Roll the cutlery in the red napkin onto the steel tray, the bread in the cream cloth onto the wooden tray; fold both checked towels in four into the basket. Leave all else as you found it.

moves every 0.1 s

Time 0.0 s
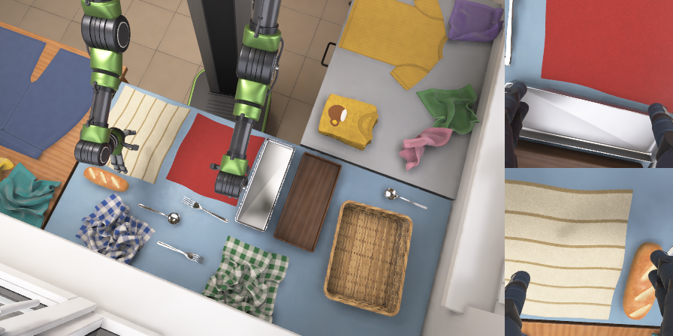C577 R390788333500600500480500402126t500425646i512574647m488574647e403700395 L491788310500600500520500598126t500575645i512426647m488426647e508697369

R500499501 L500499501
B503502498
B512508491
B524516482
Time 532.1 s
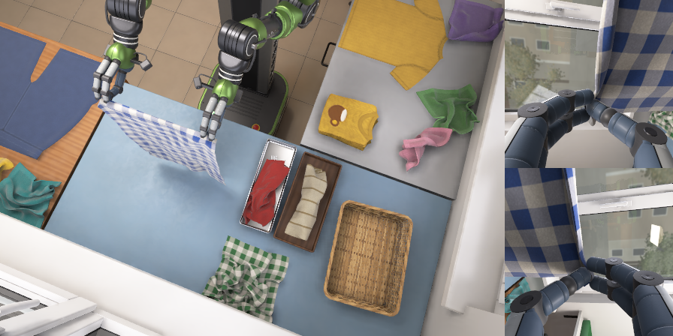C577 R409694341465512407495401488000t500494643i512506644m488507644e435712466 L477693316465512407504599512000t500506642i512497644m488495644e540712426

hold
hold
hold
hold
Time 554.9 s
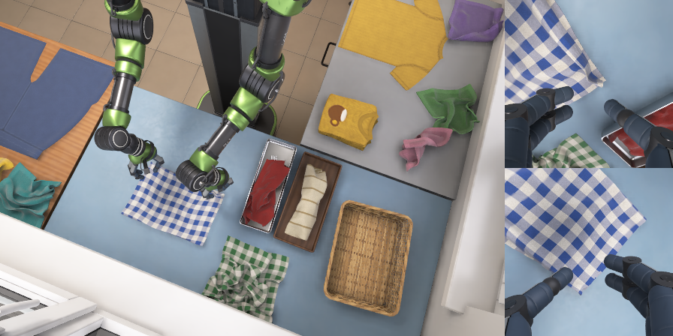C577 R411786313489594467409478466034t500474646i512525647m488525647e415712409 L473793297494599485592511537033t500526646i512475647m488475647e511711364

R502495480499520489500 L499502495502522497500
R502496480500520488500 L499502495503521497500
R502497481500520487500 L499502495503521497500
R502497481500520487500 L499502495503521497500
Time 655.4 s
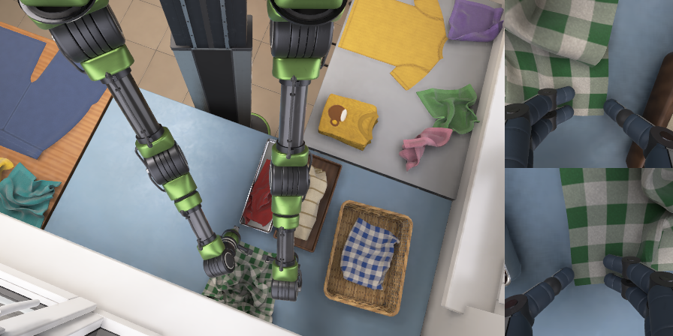C577 R485814252500600499464499407032t500475646i512524646m488524647e445720306 L534814234500600499530501595031t500525646i512476647m488476647e528716295

hold
hold
hold
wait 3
R499500501
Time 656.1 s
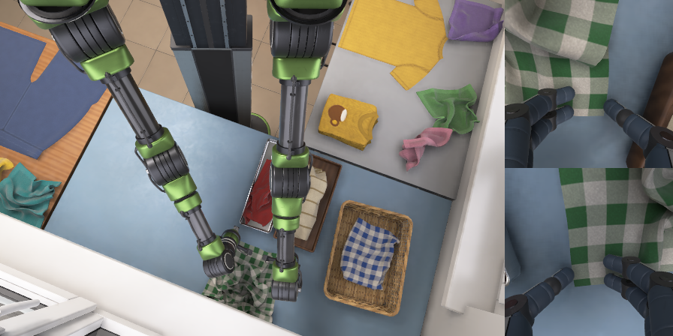C577 R485814252500600500464500407032t500475646i512524646m488524647e445719305 L534814234500600500530500595031t500525646i512477647m488476647e528714293

L499500502i500499500
R499501502 Li500499499
Rm500501500 L499501503
Lm500499500
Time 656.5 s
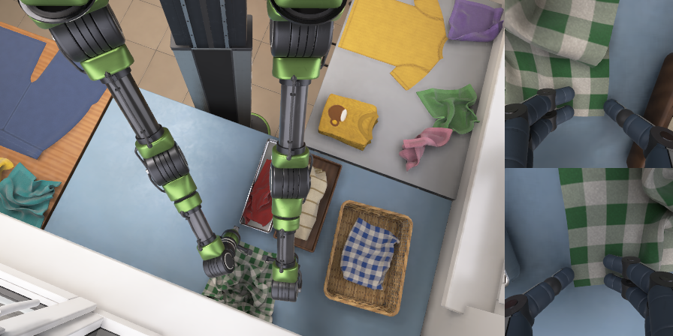C577 R485814251500600499464499407031t500475646i512524646m488523646e445719305 L534814234500600500530500595031t500525646i512476646m488477646e528714292

R499501502 L500500503
Li500500501
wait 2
R499501501t500502499i500499500m500499500 Lt500498499i500501500m500501500
Rt500509498i500494499m500494499 L499500502t500492498i500505499m500505499
Rt500514495i500490497m500490497 Lt500487496i500509498m500509498
R499501501t500519493i500485496m500485496 L499500502t500482493i500514496m500514496
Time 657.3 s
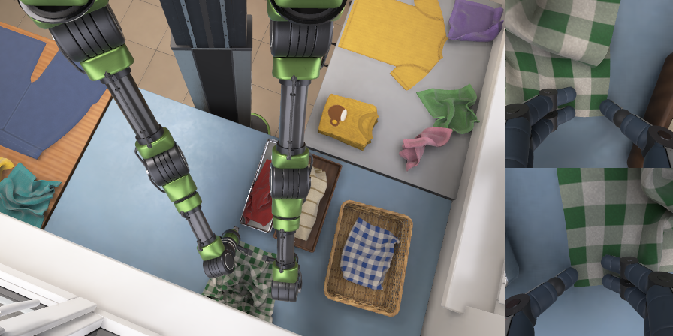C577 R485814251500600499464499407025t500480644i512522646m488521646e445719305 L534814234500600500530500595025t500521644i512478646m488478646e528713292

Rt500496502i500501501m500501501 Lt500504501i500500501m500499501
R499500501t500496503i500502502m500503502 L500499502t500502502i500500501m500499501
R499500501t500498502i500500501m500501501 L500499502t500500502i500501501m500500501
Rt500503500i500499501m500500501 Lt500497500i500501500m500501500
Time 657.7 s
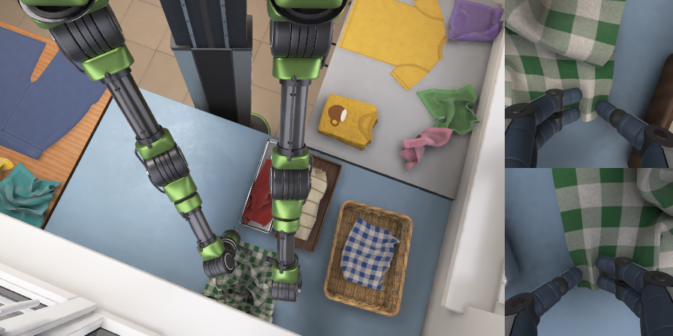C577 R485814251500600500464500407014t500485644i512515645m488516645e445718304 L534814234500600500530500595013t500515643i512485645m488484645e528712291

Rt500501500i500500501m500500501 L499501502t500499500i500500501m500500501
R499502502t500499501m500501501 Lt500501501
Lt500502501i500498501
Rt500498501i500502501 Lm500498501
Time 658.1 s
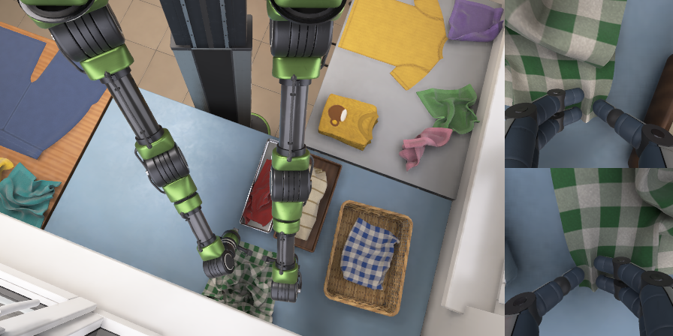C577 R485814251500600499464499407011t500487644i512514645m488514645e445718304 L534814234500600500530500595010t500513643i512486645m488486645e528710289

R499501502m500502501 Lt500503501i500497501m500497501
Rt500496501i500504501m500503501 Lt500505502i500496502
Rt500494502i500505502m500504502 L499500502t500507502i500495502m500495502
Rt500493502m500505502 Lt500507502
Rt500493502i500505502m500505502 Lt500507502i500494502m500495502
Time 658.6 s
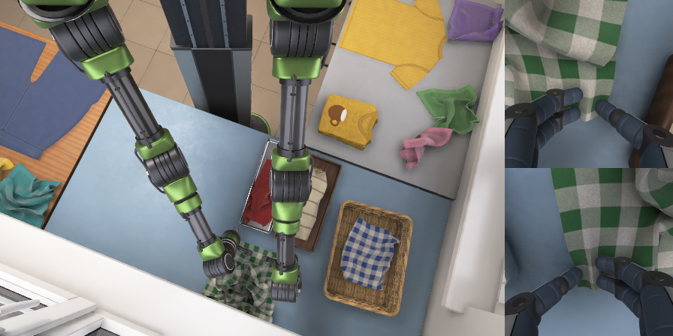C577 R485814251500600499464499407013t500485644i512515645m488515645e445718304 L533814234500600500530500595013t500515644i512485646m488484645e528710289

Rt500493501i500505501m500506502 Lt500507502m500495502
Rt500495501i500504501m500504502 Lt500505502m500497502
R498502501 Lm500497501
Rt500502499i500499500m500500501 L500501503t500498500i500502500m500502500
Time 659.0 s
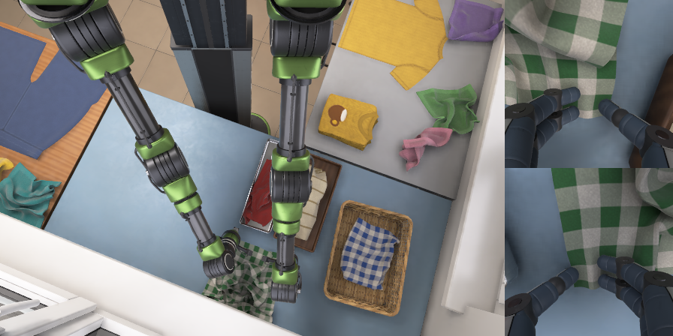C577 R485814251500600499464499407020t500480645i512518646m488517646e445718304 L533814234500600500530500595020t500519645i512482646m488483646e528710289

R498501501t500511496i500492498m500493498 Lt500489496i500509497m500508497
Rt500519492i500486495m500488495 Lt500482493i500515495m500514495
Rt500519492i500486495m500487495 Lt500483493i500514495m500513495
R499500501i500489496m500490497 Lt500488495i500511497m500510497
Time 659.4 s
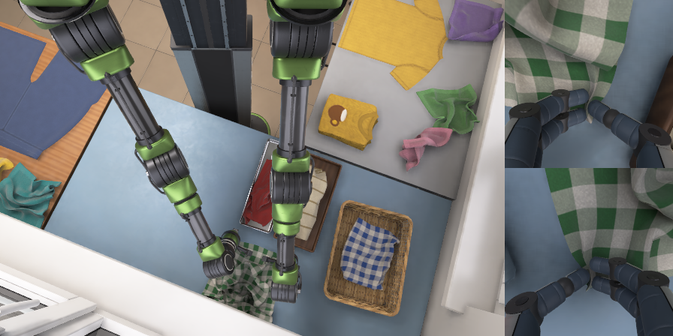C577 R485815251500600500464500407000t500492640i512509643m488509643e445718303 L533815233500600500530500595000t500507641i512492643m488492643e528709288

Rt500508497 L499498503t500495498i500506499m500505499
R499500501t500506499i500494499m500495499 L499499503t500498500i500503500m500502500
R499501501t500504499i500496499m500497499 Lt500500501i500501500m500501501
Rt500501501i500498500m500499500 Lt500502502i500499501m500499501
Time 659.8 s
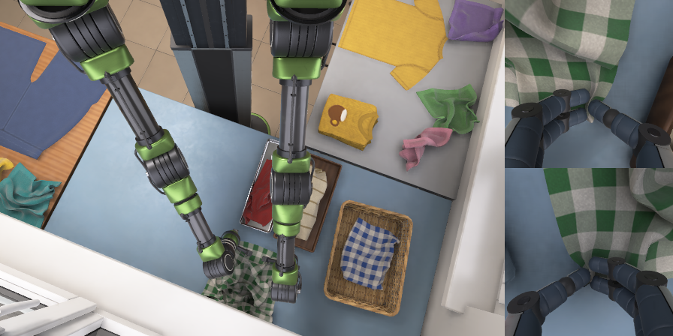C577 R485815251500600500464500407000t500493641i512508644m488508644e446717303 L533814233500600500530500595000t500508642i512492644m488492644e528708287

Rt500499501i500499500m500500501 Lt500503502m500498502
Rt500498502i500501501m500502502 L499500504i500498502
Rt500497502i500502502m500503502 Lt500503502m500497502
Lt500503502i500497502
Rt500496502i500504502m500505502 Lt500504502m500496502
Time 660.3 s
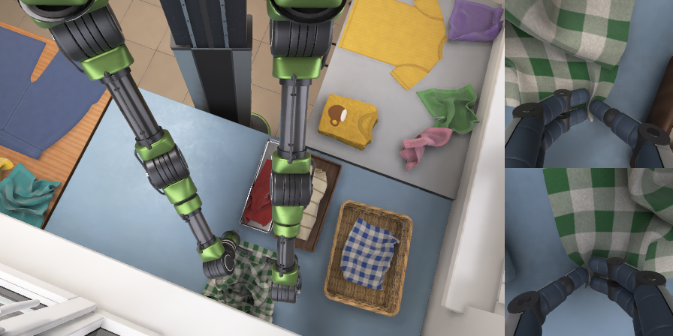C577 R485814250500600499464499407000t500491643i512508644m488508644e446716302 L533814233500600500530500595000t500509643i512492645m488492645e528706286

Rt500495502i500505502m500506502 Lt500505502i500495502m500495502
Rt500495502i500506502
Rt500494502i500506502m500506502 Lt500506503i500494502m500494502
Rt500494503i500506503m500506503 Lt500507503i500493502m500493502
Rt500494503i500506503m500506503 Li500493502m500493502
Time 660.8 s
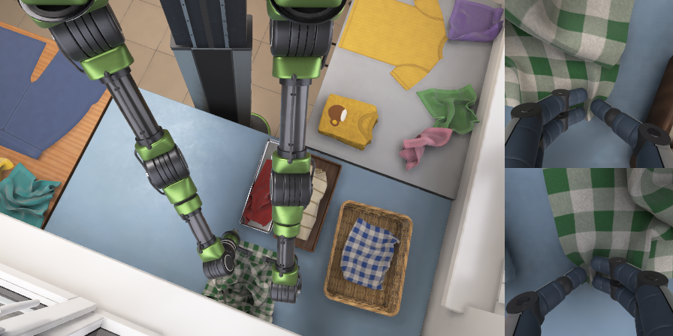C577 R485814250500600499464499407005t500488644i512511645m488511645e446716302 L533814233500600500530500595005t500511644i512489646m488489646e528706286

Rt500493502i500506502m500506503 Lt500507503i500494502m500494502
R498503502t500494502i500506502m500506503 Lt500508503i500494502m500495502
Rt500494502i500506502
Rt500495502m500506503 Lt500508502
L500503504m500496501
Rt500502499i500498500m500499500 Lt500499500i500501500m500501500
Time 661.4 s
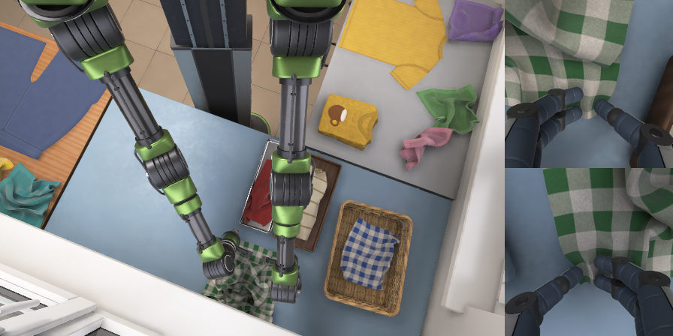C577 R485814250500600499464499407011t500485646i512514647m488512647e446716302 L533814233500600500530500595012t500515645i512485647m488486647e528706286

R498503503t500510496i500492497m500493497 L500501504t500491497i500507498m500506498
R498502503t500516493i500488495m500489495 Lt500484493i500512495m500512495
R499501503i500489496m500490496 L500500504t500481491i500515494m500515494
Rt500513493i500489496m500490496 L500499505t500486493i500512495m500512495
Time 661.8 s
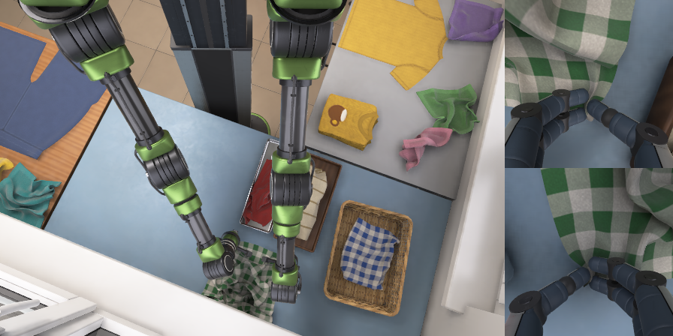C577 R485814250500600499464499407000t500493643i512508644m488507644e446717303 L533814233500600500530500595000t500507642i512491645m488491644e528708287

R499500503
L500499505
R499501502t500512494i500491496 L500500504t500489494i500510496m500509496
Rt500511495m500491497 Lt500490495m500508497
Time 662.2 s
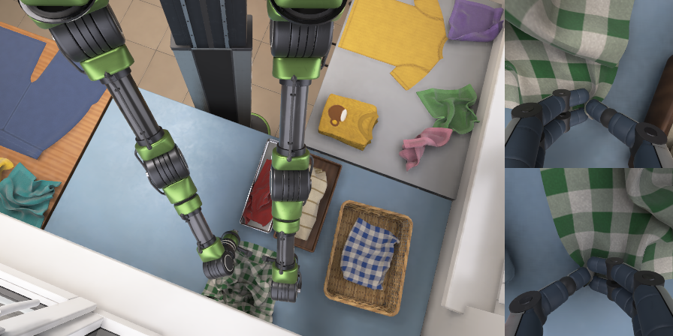C577 R485814250500600499464499407000t500493642i512507644m488507644e446717302 L533814234500600500530500595000t500506642i512492644m488493644e528711290

Ri500492497 Li500509497
Rm500492497 L500501503t500491496
Li500508497m500507497
R499502502t500513494i500490496m500490496 Lt500488494i500511496m500510496
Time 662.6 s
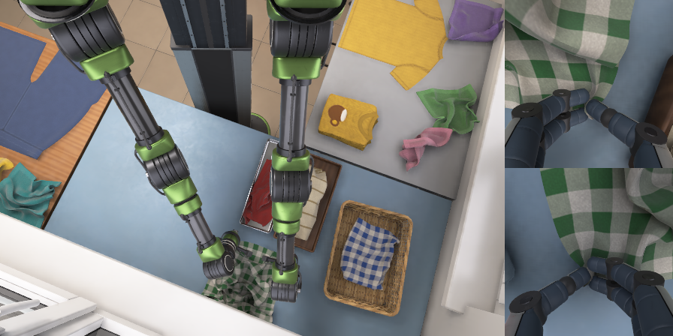C577 R485814250500600500464500407000t500493642i512507644m488506644e446716302 L533814234500600500530500595000t500506642i512492644m488493644e528710289

Rt500514493i500489495 L500500504t500487493
Rm500489495 Li500511495
R499501502
L500500504
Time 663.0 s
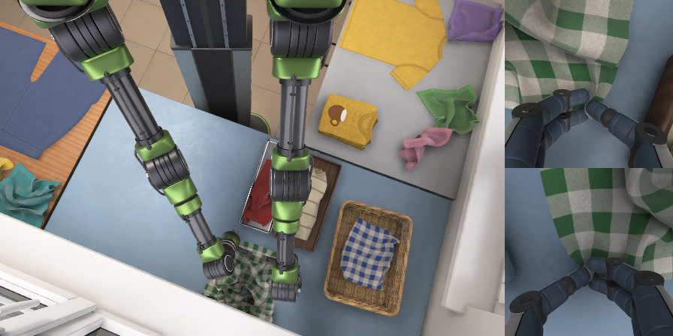C577 R485814250500600500464500407000t500493642i512507644m488506644e446716302 L533814234500600500530500595000t500506642i512492644m488493644e528711290

L500501504
hold
hold
hold
L500500504
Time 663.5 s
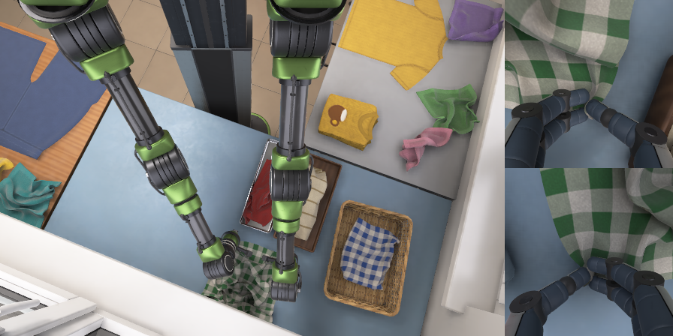C577 R485814250500600500464500407000t500493642i512507644m488506644e446716302 L533814234500600500530500595000t500506642i512492644m488493644e528711290

hold
hold
L500501504
hold
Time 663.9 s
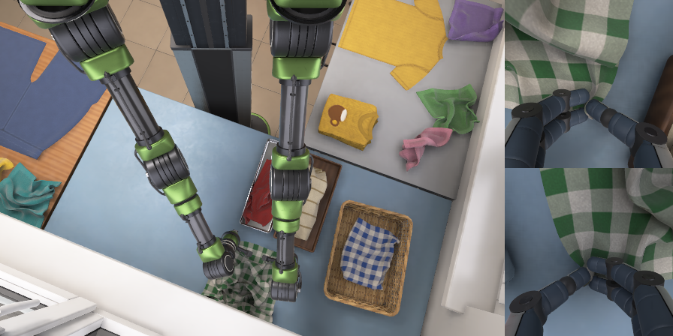C577 R485814250500600500464500407000t500493642i512507644m488506644e446716302 L533814234500600500530500595000t500506642i512492644m488493644e528712291

hold
hold
R499502502
hold
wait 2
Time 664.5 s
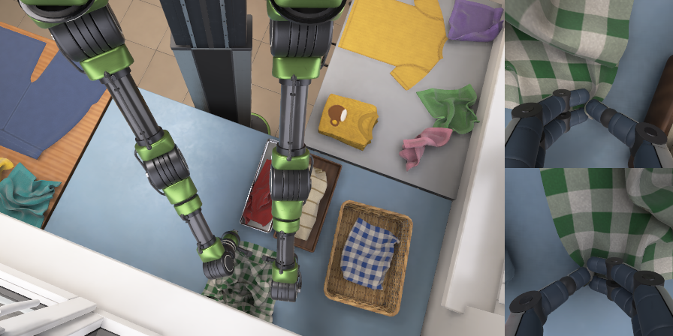C577 R485814250500600500464500407000t500493642i512507644m488506644e446716302 L533814234500600500530500595000t500506642i512492644m488493644e528711290

R498501502 L500500504500500500500
R498500502499500501500 L500499504499500500500
R498498502498500501500 L499497503497500500500
R497495502496499502500 L499494503496500501500
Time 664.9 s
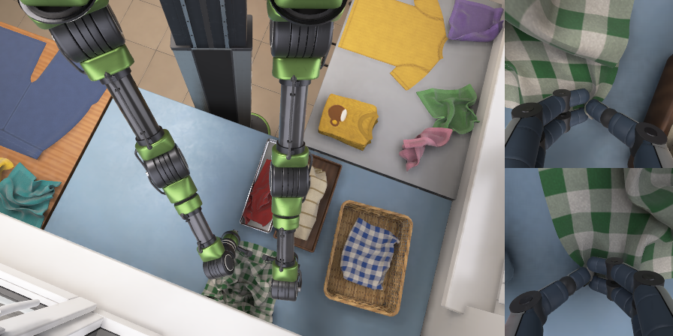C577 R485814250499600499465498407000t500493642i512507644m488506644e446717303 L534814234500600498530502595000t500506642i512492644m488493644e528715293

R496491501494499502500 L498490503493500502500
R495487501493499502500 L497486502491499503500m500510495
R493483501491498503500 L497483502489499503500
R492481501490498503500 L496481502488499503500
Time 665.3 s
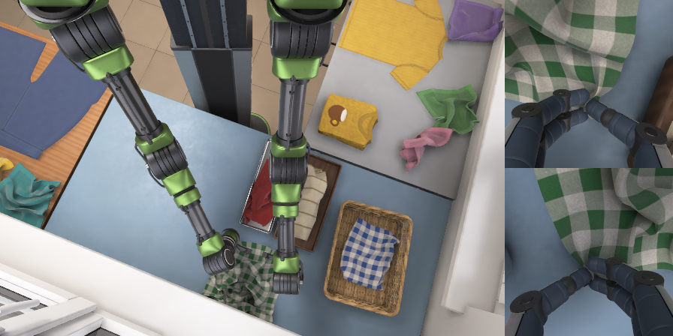C577 R484811250497600492466492406000t500494642i512507644m488506644e443724311 L533811234497599490530510595000t500505642i512492644m488493644e528724305

R491480500489498504500 L496480502487499504500
R490479499488498504500 L495479502486499504500
R489478498486497504500 L495478502485498504500
R487477498485497504500 L494477502485498504500
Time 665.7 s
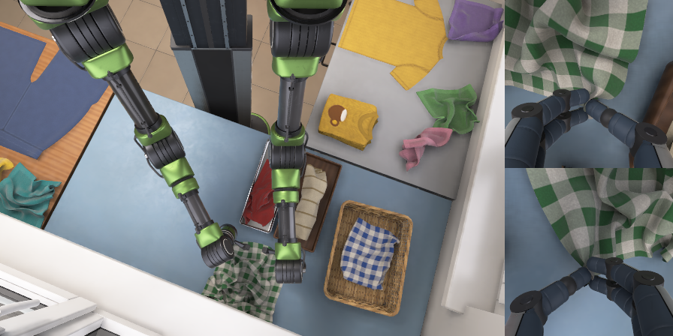C577 R480804249493597478469476408000t500494642i512506644m488506644e439730319 L531804234493596474527527592000t500505642i512492644m488493644e529732317

R486476498484497505500 L493476502484498504500
R485475498483497505500 L492475502483498504500
R484475497483497505500 L492475503483498505500
R484475497483497505500 L492475502483498505500
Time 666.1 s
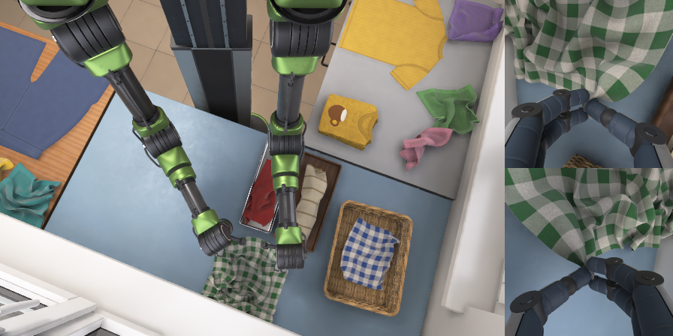C577 R476797248490592463474461412000t500494642i512506644m488506644e435735329 L529797234490591459524542588000t500505642i512492644m488493644e529737328

R484475497483497505500 L492475502483498505500
R484475497483497505500 L492475502482498504500
R484475497482497505500 L492474502482498504500
R484474497482497505500 L492473503483498504500
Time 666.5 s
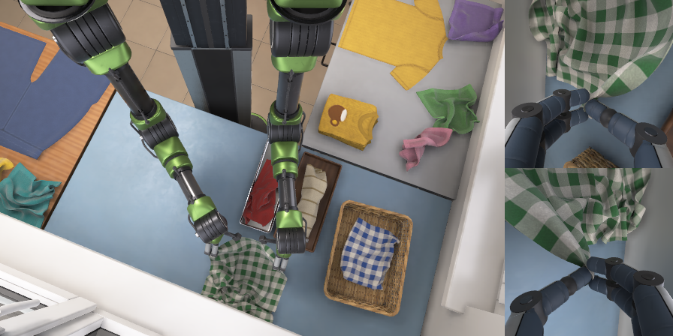C577 R471789246486582444480442421000t500494642i512506644m488506644e431738337 L527788234487580441519561577000t500505642i512492644m488493644e528740338

R483472498483497504500 L490472503483498504500
R482470497483497504500 L489471503483497504500
R480468497483497504500 L487468503483497504500
R480467497482496504500 L485466503483496503500
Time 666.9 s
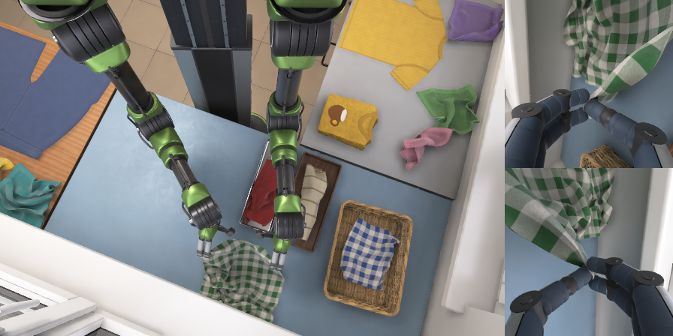C577 R465779244485569430485428432000t500494642i512506644m488506644e427740344 L523779234485567427514574566000t500505642i512492644m488493644e528741348

R479465497482496503500 L484464503484496503500
R478464498482496503500 L483463503484496503500
R478463498483496503500 L483463504484496503500
R478463498483496503500 L483463504484496503500
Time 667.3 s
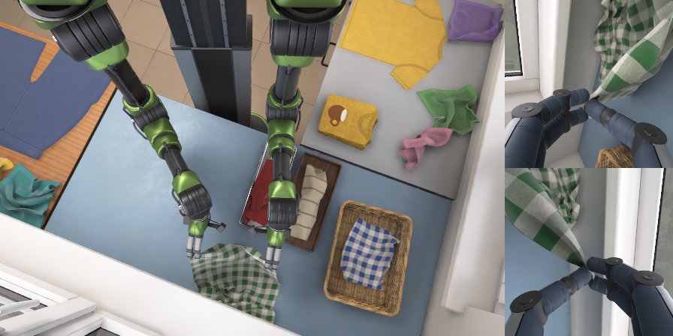C577 R459769243487556419490417445000t500494642i512506644m488506644e423742352 L519769235487555418510583554000t500505642i512492644m488493644e528742355

R479462498483496503500 L483463504484496502500
R479463497483496503500 L484463504484496502500
R480462497484496503500 L485462504485496502500
R481462497485496502500 L485462504486496502500
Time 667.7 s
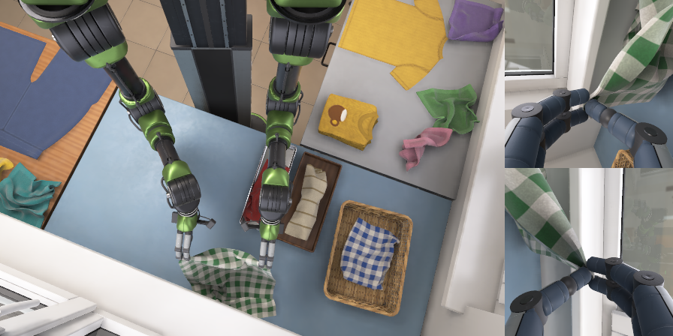C577 R453757242489541409494409460000t500494642i512506644m488506644e419742358 L514757235490540409506591540000t500505642i512492644m488493644e528742362

R483462498486496502500 L486462505487496502500
R485462498488496501500 L487463505488496501500
R486463498489497501500 L488462505489496501500
R487462498489497501500 L489462505490497501500
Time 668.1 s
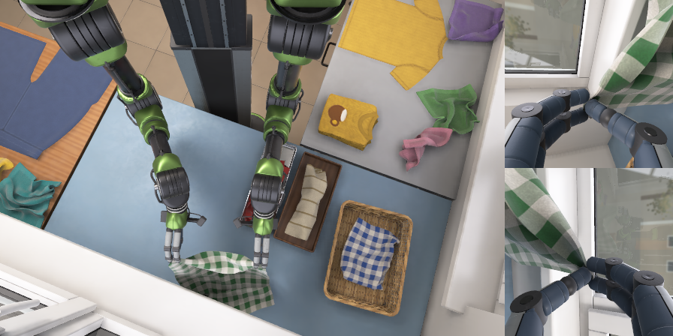C577 R448745241493528404497404472000t500494642i512506644m488506644e417742362 L510745236494528404503596528000t500505642i512492644m488493644e529742365

R487462498489497501500 L489462506490497501500
R487463499490496501500 L489462506490497501500
R487464499490496500500 L489464506490497500500
R488466499491497500500 L490465505491497500500
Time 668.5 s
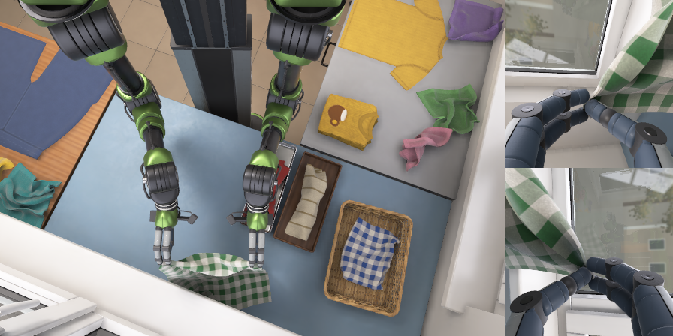C577 R444732239497516401499401484000t500494642i512506644m488506644e416742364 L506732238497517401501599517000t500505642i512492644m488493644e529742365

R490470499492498500500 L491470505492497500500
R492475499493498500500 L493476504493497501500
R494482499 L495483503
R496488500497499500500 L497489502497499500500
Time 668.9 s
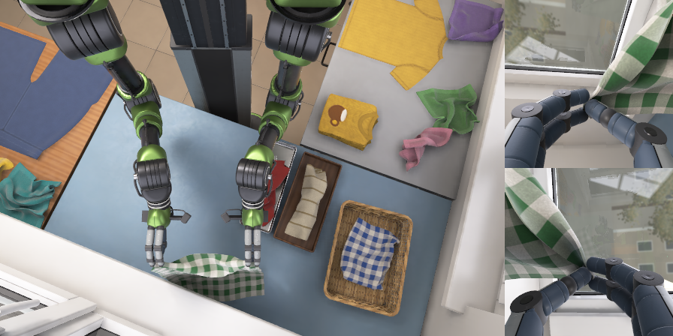C577 R441725239499510401499401490000t500494642i512506644m488506644e416742364 L504725239500510401500599510000t500505642i512492644m488493644e529742364

hold
L499496502499500500500
hold
hold
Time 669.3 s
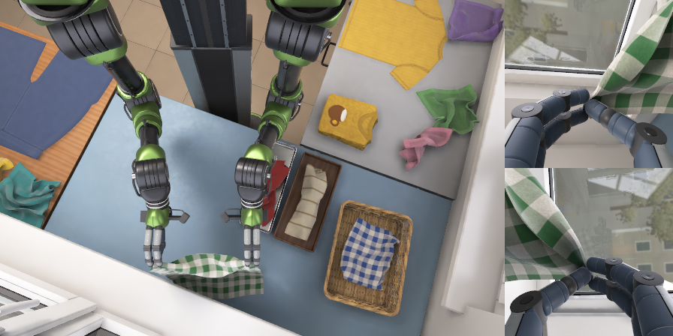C577 R441724239499509400499400491000t500494642i512506644m488506644e416742364 L504723239500509400500600509000t500505642i512492644m488493644e529742364

hold
L500500501
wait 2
L500499501
R500496501e500497500 L500496501e500497499
R500490501e500490500 L500489501e500490499
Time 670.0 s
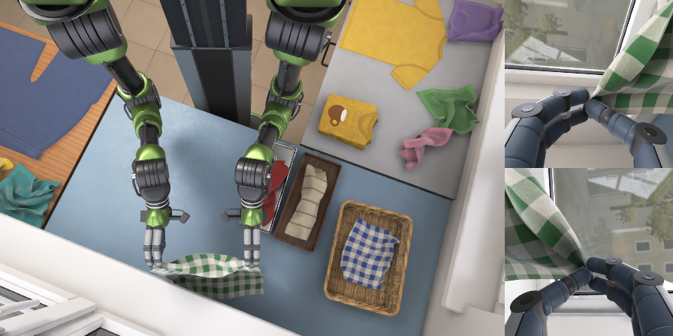C577 R441723239499509400499400491000t500494642i512506644m488506644e416742364 L504723239500509400500600509000t500505642i512492644m488493644e529742364

R500481501e500482500 L500481501e500482500
R500472501e500476499 L500473501e499476498
R500465502e501473496 L500466501e499473496
R500465502e501472497 L500465501e499472497
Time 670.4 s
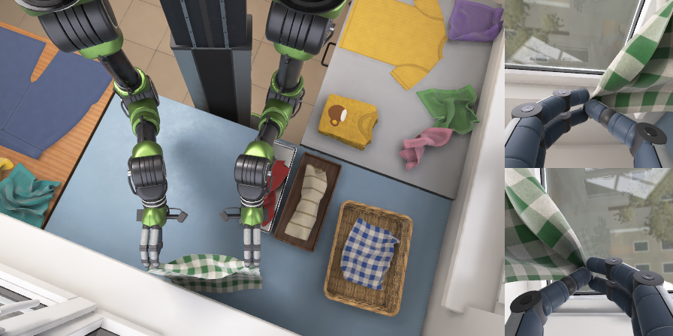C577 R441715239499509400499400491000t500494642i512506644m488506644e416736364 L504715239500509400500600509000t500505642i512492644m488493644e529736364

R500468501e501471498 L500467501e499471498
R500471501e500471500 L500470501e500471500
R500471501e500471500 L500470501e500471500
R500471501e500471500 L500471501e500471500
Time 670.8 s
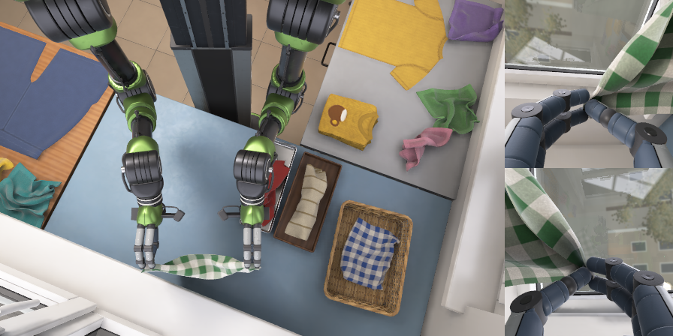C577 R441706239499509400499400491000t500494642i512506644m488506644e416727363 L504706239500509400500600509000t500505642i512492644m488493644e529727363

R500471501e500471500 L500471502e500471500
R500471501e500471500 L500471502e500471500
R500471501e500471500 L500471502e500471500
R500473501e499471502 L500474501e501471501
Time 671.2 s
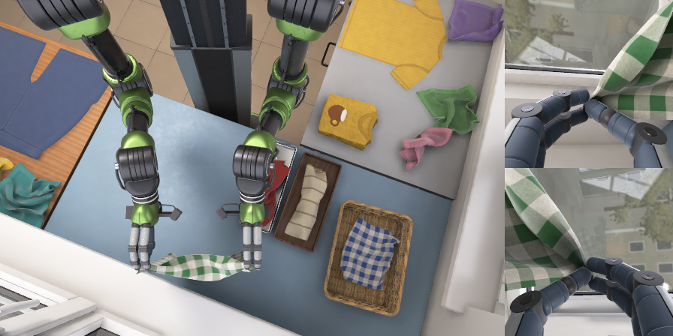C577 R441697239499509400499400491000t500494642i512506644m488506644e416718363 L504697239500509400500600509000t500505642i512492644m488493644e529718363

R500479501e499473504 L500480501e501473503
L500488501
hold
hold
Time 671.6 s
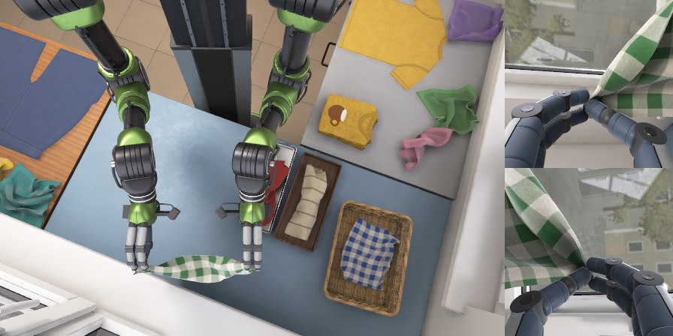C577 R441693239499509400499400491000t500494642i512506644m488506644e416711364 L504692239500509400500600509000t500505642i512492644m488493644e529711364

hold
hold
hold
hold
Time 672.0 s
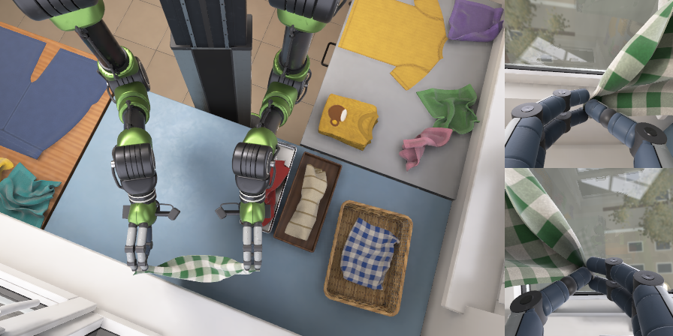C577 R441692239499509400499400491000t500494642i512506644m488506644e416711364 L504692239500509400500600509000t500505642i512492644m488493644e529711364

hold
R500499502
hold
hold
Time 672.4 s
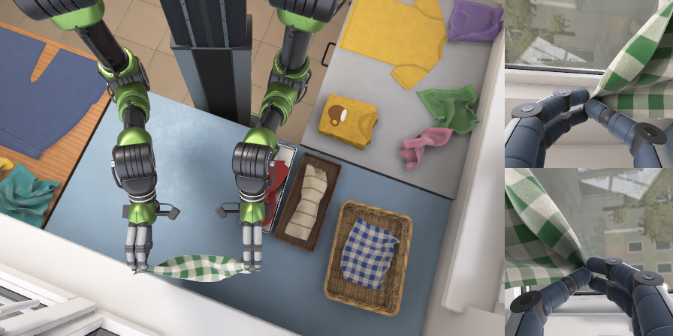C577 R441692239499509400499400491000t500494642i512506644m488506644e416711364 L504692239500509400500600509000t500505642i512492644m488493644e529711364

hold
hold
hold
hold
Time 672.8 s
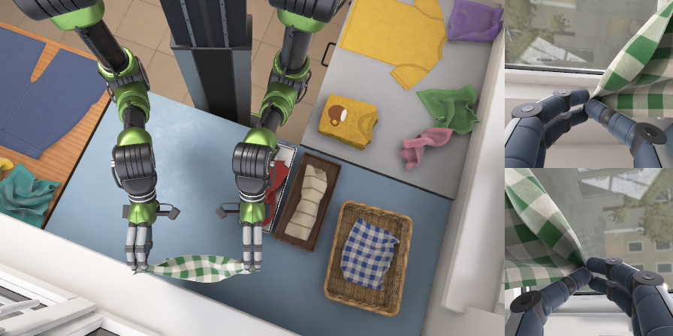C577 R441692239499509400499400491000t500494642i512506644m488506644e416711364 L504692239500509400500600509000t500505642i512492644m488493644e529711364

hold
hold
hold
hold
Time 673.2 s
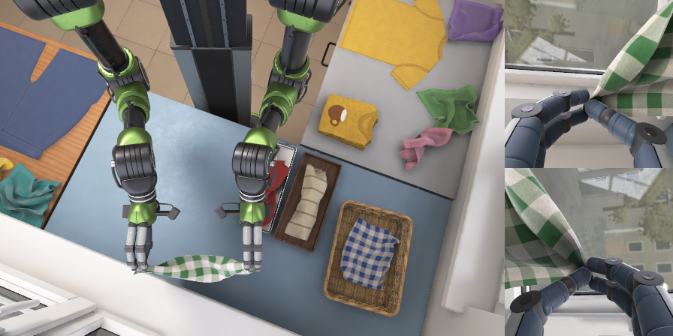C577 R441692239499509400499400491000t500494642i512506644m488506644e416711364 L504692239500509400500600509000t500505642i512492644m488493644e529711364

hold
hold
hold
hold
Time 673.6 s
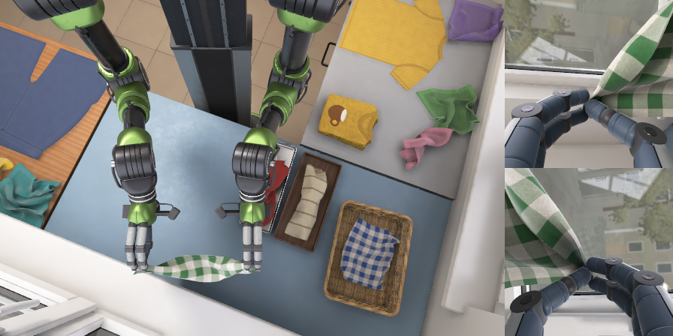C577 R441692239499509400499400491000t500494642i512506644m488506644e416711364 L504692239500509400500600509000t500505642i512492644m488493644e529711364

hold
hold
hold
hold
